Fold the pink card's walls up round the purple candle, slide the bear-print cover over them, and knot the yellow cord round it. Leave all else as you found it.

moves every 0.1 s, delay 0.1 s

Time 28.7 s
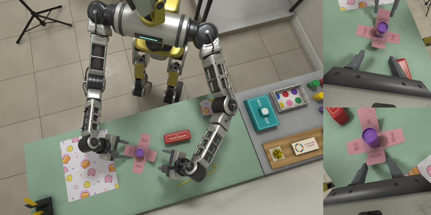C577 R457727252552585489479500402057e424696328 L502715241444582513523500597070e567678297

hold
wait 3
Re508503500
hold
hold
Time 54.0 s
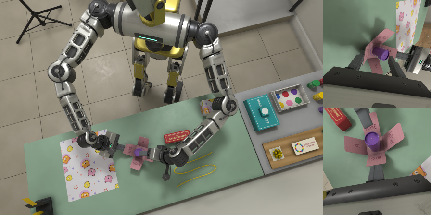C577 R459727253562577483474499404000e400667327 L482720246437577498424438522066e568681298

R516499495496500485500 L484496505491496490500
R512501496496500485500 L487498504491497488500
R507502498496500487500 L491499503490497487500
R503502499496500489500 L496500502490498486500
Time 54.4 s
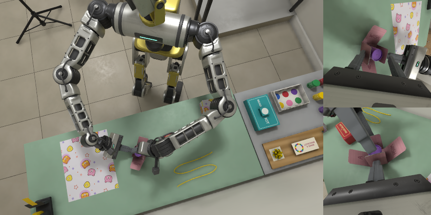C577 R467726251576561479473500404000e401676328 L475718248448584485415452524066e564676296

R502502500497500490500 L498501501490498485500
R501503500498500492500 L499502500491498484500
R500502500499500495500 L499503500491499484500
L500503500492500484500e480487496
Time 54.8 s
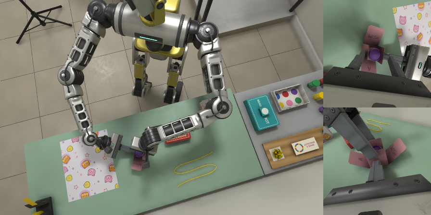C577 R467727250584548476473500404000e401683331 L474718249469590471407476526066e557671293

R501500500 L500503500493500486500
L500502499495499489478
L503501499
R499501500499500500540 L505500499499500498500
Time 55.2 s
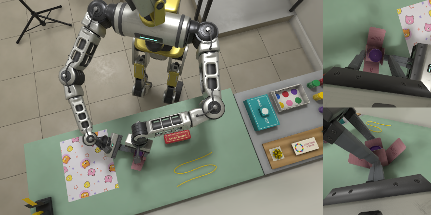C577 R467727250585547476473500404000e401684331 L474720248488591461404498527056e549667292

R493503502499500500540
R487506504500500500540 L501500500500500500497
R487509504500500500540
R492510503500500500540
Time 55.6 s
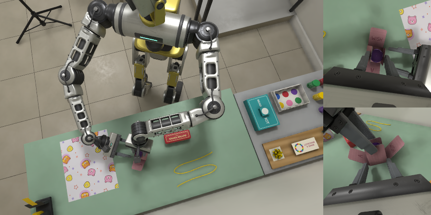C577 R465728251585547476473499404055e400684332 L475720248489591460404500527042e549666292

R496507502500500500529
hold
hold
L500500500500500500503
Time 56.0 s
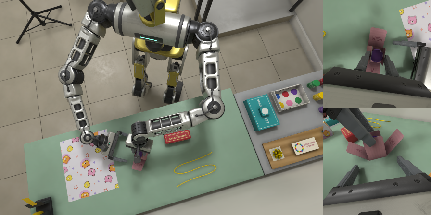C577 R462731252585547476473499404110e399686333 L475720248489591461404500527042e550666292

R502500499
R509501496500499499500
R517502493500497499500 L500500500500500500497
R522502492500496499500
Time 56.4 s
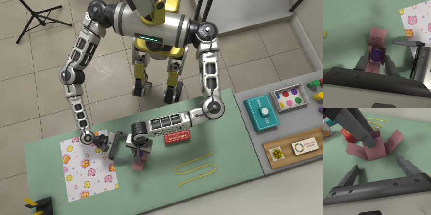C577 R464731251585546476473499404110e401686332 L475720248489591461404500527045e550666292

R522500492500497498500 L500500500500501500490
R515497495499499494500
R507495498497500490500 L500500500500500500503
R502491500497500489500
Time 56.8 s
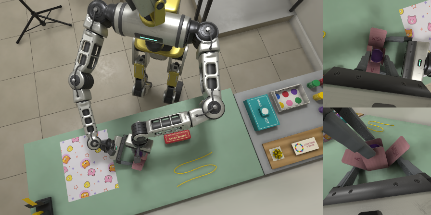C577 R472731248588542480477500403110e411688328 L475720248489591461404500528040e550666292

R501489500497500490500
R501492500
R500498500500500498460
R500499500500500499490
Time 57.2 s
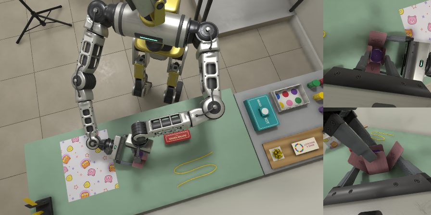C577 R473728248593529478478499403110e412691329 L475720248489591461404500527044e550666292

R500498500500500500490
R500499500500500500473
hold
hold
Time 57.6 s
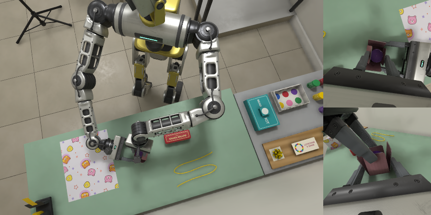C577 R473727248593529478478500403062e412690329 L475720248489591461404500527044e550666292

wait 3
L502500500
L503500499
L504500499
L504500499
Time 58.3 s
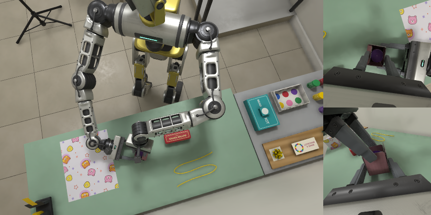C577 R473727248593529478477500403062e412691329 L476720248489591461404500527044e550666292

L503500499
hold
hold
R500500500500500500496
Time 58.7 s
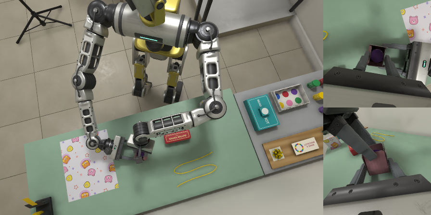C577 R473727248593529478478500403062e412691329 L477719248489591461404500527044e551666292

hold
R500500500500500500496
hold
R500500500500500500496
R500500500500500500505
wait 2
L500497500500500500540
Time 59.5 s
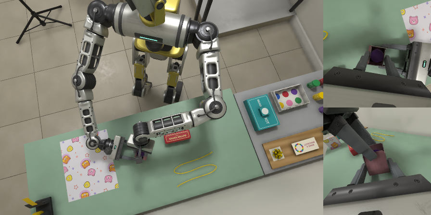C577 R473727248593529478477500403059e412691329 L477719248489591461404500527044e551666292

L501493500500500500540
L505484499500500500540
L511475498
L521469500500502500500
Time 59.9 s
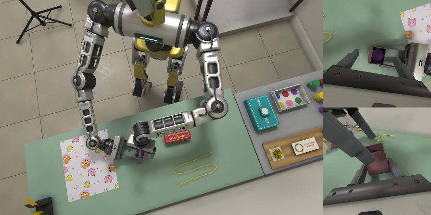C577 R473727248593529478477500403059e412691329 L478715247489591461404500527100e552665292

L530469504500505500500
L538481514499510501500
L543495525498514501500
L545503531498517501500
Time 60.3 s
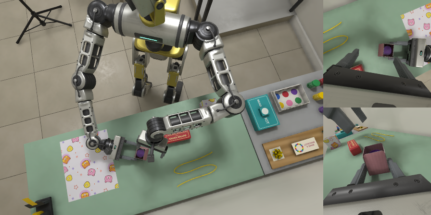C577 R473727248593529478478500403059e412691329 L494705253483590461408500540100e572661296

L545503532498517501500
L545502532498517501500
L545501532499518501500
L546502531499518501500
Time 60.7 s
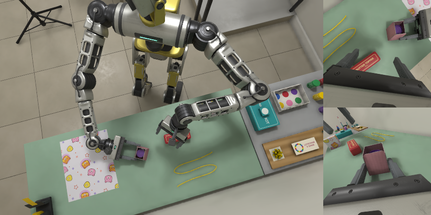C577 R473727248593529478478500403059e412691329 L511705265473589463419500559100e591662307

L547501529499518502500
L548501528499518502500
L548500527499519502500
L547501529499518502500
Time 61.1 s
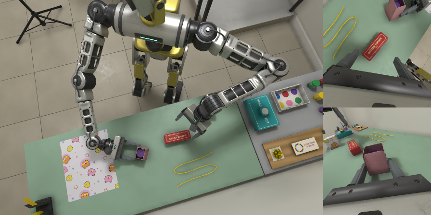C577 R473727248593529478477500403059e412691329 L533705280460587471441500581100e614660337

L546502531499517502500
L545503533499517501500e513494561
L545504534499517501500e507497559
L543508536499517502500
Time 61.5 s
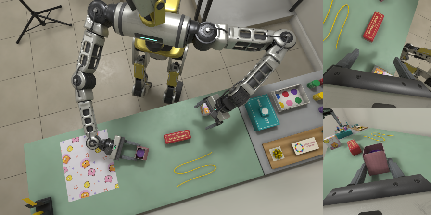C577 R473727248593529478477500403059e412691329 L550706292453586479459500591100e619658358

L540511536499516502500
L532512533500514501500
L524510526500511501500
L513506514500507501500
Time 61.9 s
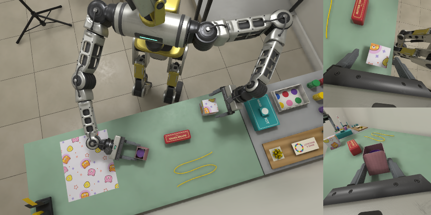C577 R473727248593529478477500403059e412691329 L566710306447584489480500598100e619657379

hold
L501501500
L500500500500500499500
L500500500
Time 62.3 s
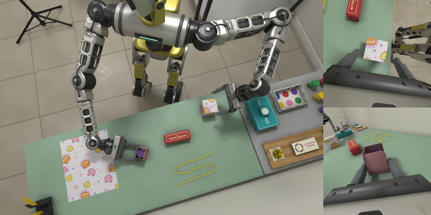C577 R473727248593529478478500403059e412691329 L568711309446583491484500599100e618656382

hold
L499501499
L494508497
L489516494
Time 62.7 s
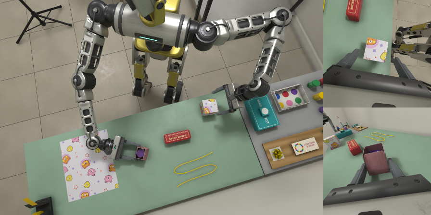C577 R473727248593529478478500403059e412691329 L567712309446584491484500599100e618656382

L488522495500499500500
L490526497e502503488
L491527499e502503489
L492524499e501502487
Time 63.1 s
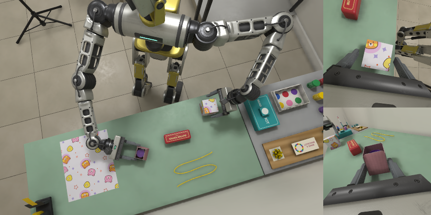C577 R473727248593529478477500403059e412691329 L563722307446584491483500599100e619657377

L495515499e501502492
L498505499e500501496
hold
hold
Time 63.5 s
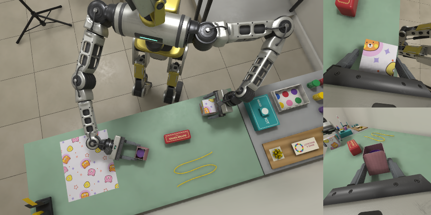C577 R473727248593529478477500403059e412691329 L561727306446584491483500599100e619657373

hold
L500500501500500500474
hold
L500500500
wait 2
